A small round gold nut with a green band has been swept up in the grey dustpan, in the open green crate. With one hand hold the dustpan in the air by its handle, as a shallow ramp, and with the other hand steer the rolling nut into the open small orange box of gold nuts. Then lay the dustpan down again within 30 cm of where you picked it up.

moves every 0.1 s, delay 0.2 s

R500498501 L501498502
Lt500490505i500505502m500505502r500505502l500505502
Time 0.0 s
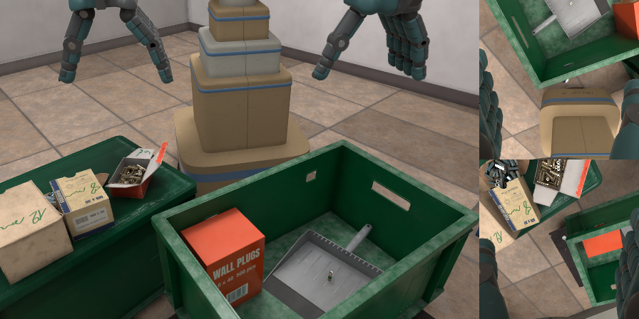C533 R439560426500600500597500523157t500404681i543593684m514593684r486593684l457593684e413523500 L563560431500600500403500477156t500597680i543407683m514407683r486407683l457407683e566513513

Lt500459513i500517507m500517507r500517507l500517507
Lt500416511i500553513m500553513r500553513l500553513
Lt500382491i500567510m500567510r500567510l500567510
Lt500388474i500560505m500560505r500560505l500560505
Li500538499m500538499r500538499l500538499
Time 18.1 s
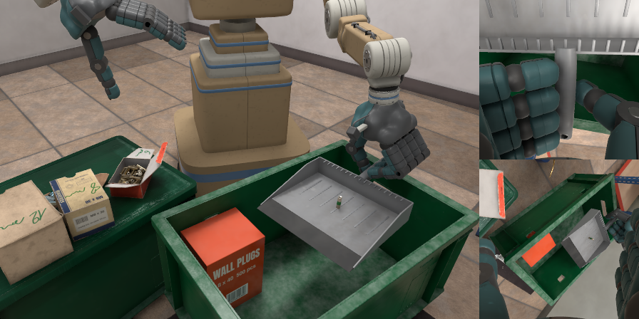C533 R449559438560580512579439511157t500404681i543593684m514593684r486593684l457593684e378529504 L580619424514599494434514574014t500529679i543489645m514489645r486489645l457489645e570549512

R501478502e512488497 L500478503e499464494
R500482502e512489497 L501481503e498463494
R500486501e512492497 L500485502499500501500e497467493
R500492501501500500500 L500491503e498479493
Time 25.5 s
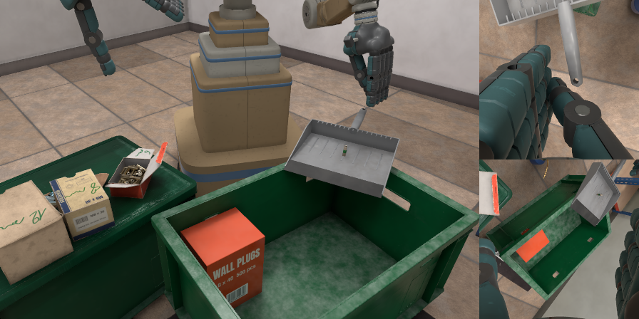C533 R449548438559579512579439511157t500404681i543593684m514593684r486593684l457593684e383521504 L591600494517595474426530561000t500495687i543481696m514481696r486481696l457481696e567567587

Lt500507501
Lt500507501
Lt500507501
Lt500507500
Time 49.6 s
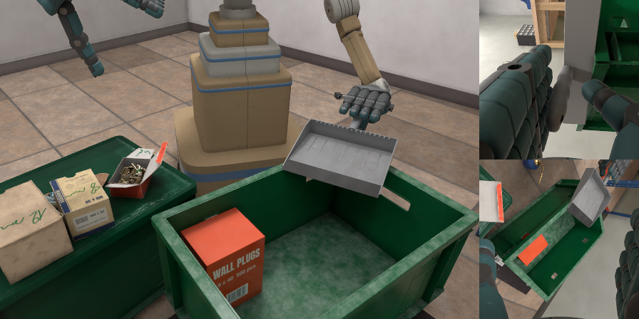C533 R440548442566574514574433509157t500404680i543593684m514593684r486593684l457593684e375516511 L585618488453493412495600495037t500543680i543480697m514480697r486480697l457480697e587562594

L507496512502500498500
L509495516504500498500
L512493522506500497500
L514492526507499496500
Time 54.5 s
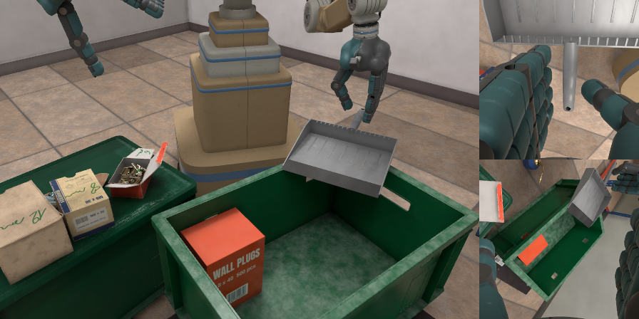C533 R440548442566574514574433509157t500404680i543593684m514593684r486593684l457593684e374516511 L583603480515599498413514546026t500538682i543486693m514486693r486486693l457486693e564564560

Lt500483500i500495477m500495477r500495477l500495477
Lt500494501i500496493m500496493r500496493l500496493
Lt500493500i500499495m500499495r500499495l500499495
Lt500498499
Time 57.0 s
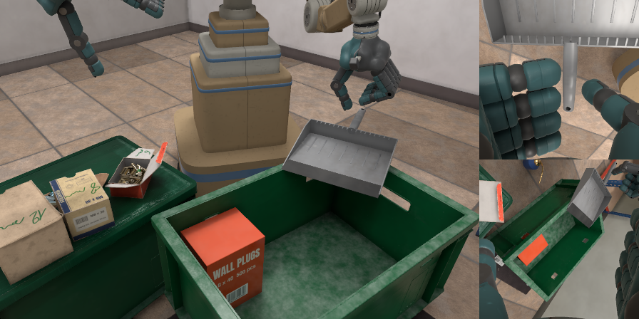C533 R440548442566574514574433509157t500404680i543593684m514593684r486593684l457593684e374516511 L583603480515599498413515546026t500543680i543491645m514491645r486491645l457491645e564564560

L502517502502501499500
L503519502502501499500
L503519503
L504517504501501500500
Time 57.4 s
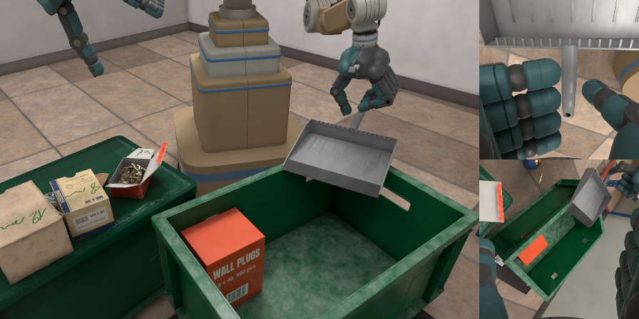C533 R440548442566574514574433509157t500404680i543593684m514593684r486593684l457593684e374516511 L584610480516599501413514548026t500543680i543491645m514491645r486491645l457491645e563564560

L504514505
L504510504
L504509504499500500500
L503506502
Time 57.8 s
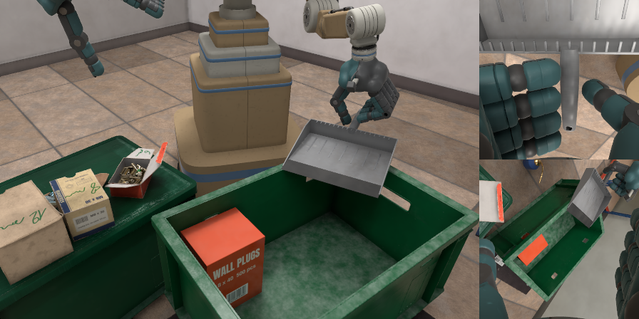C533 R440548442566574514574433509157t500404680i543593684m514593684r486593684l457593684e374516511 L585617482516599502414513549026t500543680i543491645m514491645r486491645l457491645e564564562

L502503502
L501500501
hold
hold
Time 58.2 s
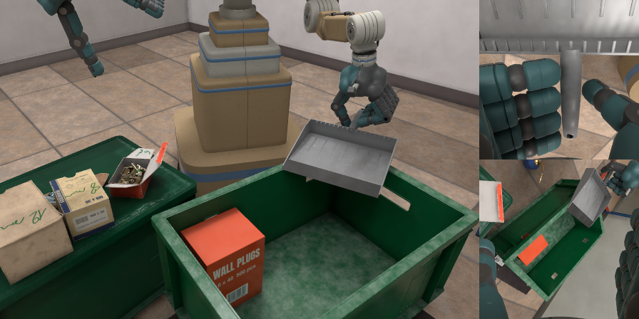C533 R440548442566574514574433509157t500404680i543593684m514593684r486593684l457593684e374516511 L586620483516599502414513549026t500543680i543491645m514491645r486491645l457491645e564565563

Lt500489501
Lt500483498
Lt500480495
Lt500480494
Lt500481493
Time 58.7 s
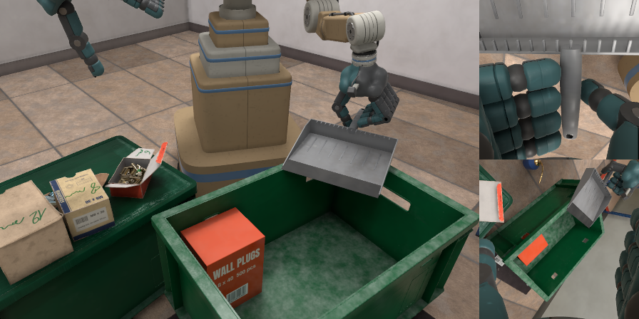C533 R440548442566574514574433509157t500404680i543593684m514593684r486593684l457593684e374516511 L586620483516599502414513549015t500532680i543491645m514491645r486491645l457491645e564565563

Lt500481493
Lt500481493
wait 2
L500497501
L500495501
L500492500
L500490500
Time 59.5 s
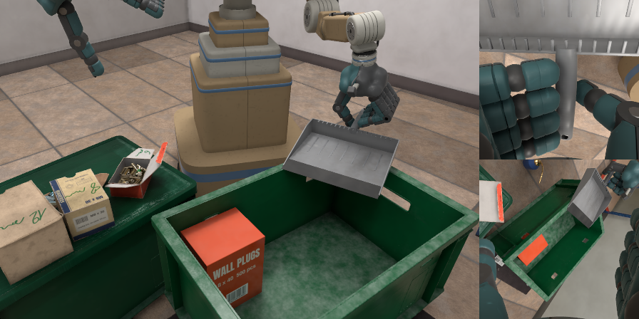C533 R440548442566574514574433509157t500404680i543593684m514593684r486593684l457593684e374516511 L586620483516599502414513549014t500529679i543490645m514490645r486490645l457490645e564565563

L500489500
L500488500
L500490500
L500493501
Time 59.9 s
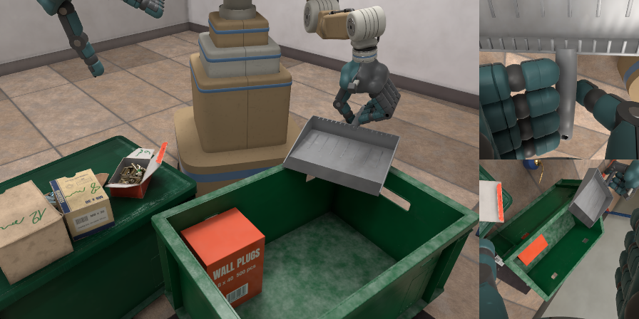C533 R440548442566574514574433509157t500404680i543593684m514593684r486593684l457593684e374516511 L586616483517599502414514549014t500529679i543490645m514490645r486490645l457490645e564564562

hold
hold
hold
hold
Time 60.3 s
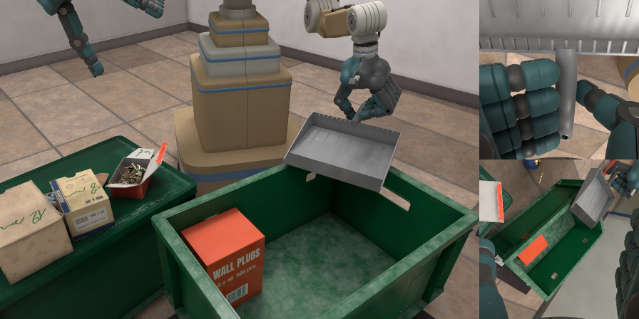C533 R440548442566574514574433509157t500404680i543593684m514593684r486593684l457593684e374516511 L586614483517599502414514549014t500529679i543490645m514490645r486490645l457490645e564564562

L500497497498501501500
L500496493
L499495487499502501500
L498495481499503501500
L497495474498505501500
L497495468498506501500
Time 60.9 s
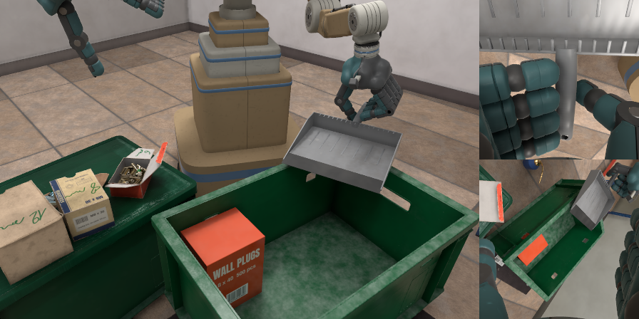C533 R440548442566574514574433509157t500404680i543593684m514593684r486593684l457593684e374516511 L586613478516599502415513551014t500529679i543490645m514490645r486490645l457490645e566563557

L496494462498507501500
L496494457498507501500
L495495455498507501500
L495496454497508501500
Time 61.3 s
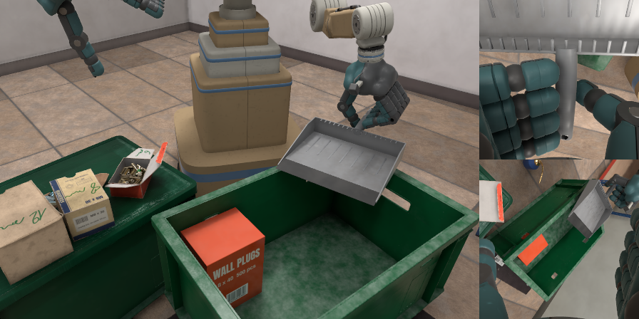C533 R440548442566574514574433509157t500404680i543593684m514593684r486593684l457593684e374516511 L584612463516599500420513559014t500529679i543490645m514490645r486490645l457490645e567557543

L495496454497508501500
L496497455497508501500
L496496459497507501500
L497497466497506501500
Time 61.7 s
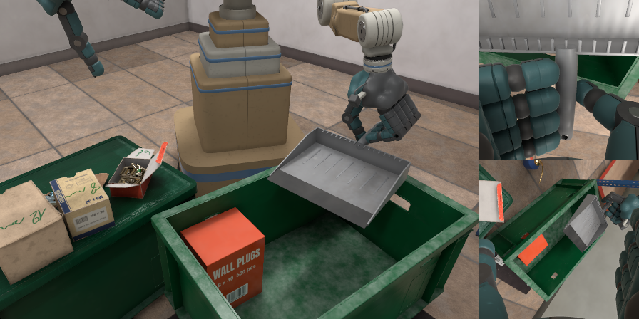C533 R440548442566574514574433509157t500404680i543593684m514593684r486593684l457593684e374515511 L582612443516599498427513567014t500529679i543490645m514490645r486490645l457490645e569546526

L497497471497505501500
L498497478497504501500
L498496485497503501500
L499497492498502501500
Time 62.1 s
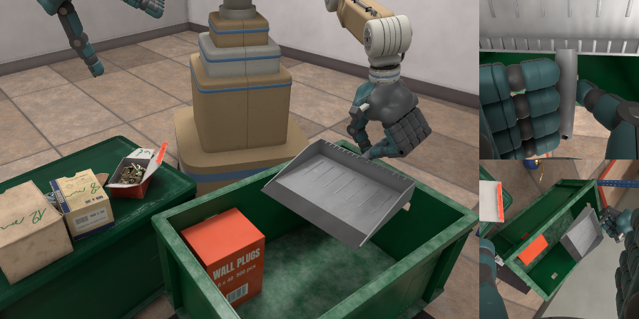C533 R440548442566574514574433509157t500404680i543593684m514593684r486593684l457593684e374515512 L581612428516599496433514573014t500529679i543490645m514490645r486490645l457490645e568534513

hold
L500497500
hold
hold
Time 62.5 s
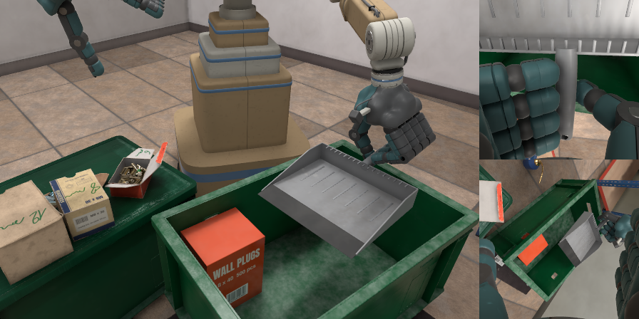C533 R440548442566574514574433509157t500404680i543593684m514593684r486593684l457593684e374515512 L581612424516599494435515575014t500529679i543490645m514490645r486490645l457490645e568531510

hold
R501501501e505508495 L500501503e500498495
R500507501e504513495 L500507503e500505495
R500514501e503518495 L500514503e500514495
R500519501e502521495 L500519502e501519495
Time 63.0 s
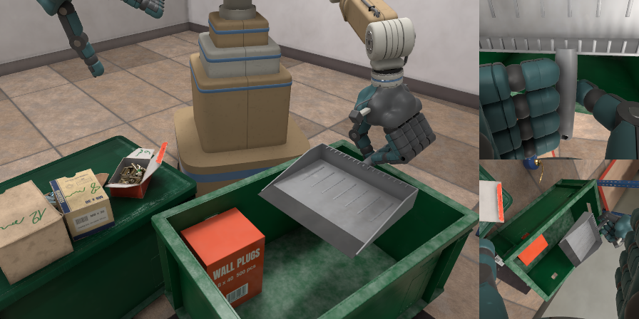C533 R440549442566574514574433509157t500404680i543593684m514593684r486593684l457593684e374517511 L581613424516599494435515575014t500529679i543490645m514490645r486490645l457490645e568532511

R501522502501500500500e502523496 L500522502e501520495
R500520502e502521496 L500519502499500501500e501520495
R500517501e501519496 L500517503e501520496
R500513501e500516495 L500513502e501520496
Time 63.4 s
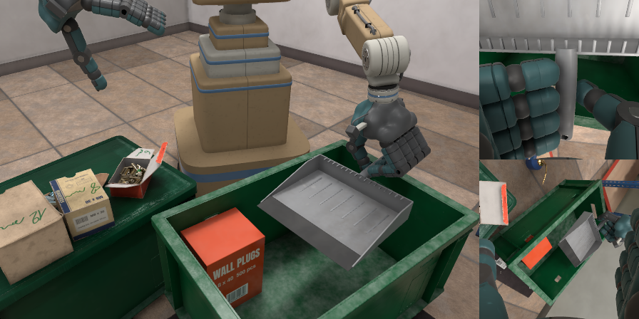C533 R440559442566574515574433508157t500404680i543593684m514593684r486593684l457593684e373524511 L581623425516599494435514575014t500529679i543490645m514490645r486490645l457490645e568543511

R500514502e500517495 L500513502e502521496
R500516501e500518496 L500515501e501520495
R500515501e500518495 L500515502e501520495
R500515501e500517495 L500515502500500501500e502520496
